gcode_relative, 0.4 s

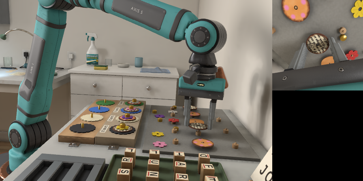R 771 -153 42, 0 0 -100, -100 0 0, 49. Camera 847 -838 264, -34 92 -21, 93 36 3

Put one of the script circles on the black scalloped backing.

G91 G1 X-66.6 Y-28.5 Z18.2 A0.0 B0.0 C0.0 S45.9
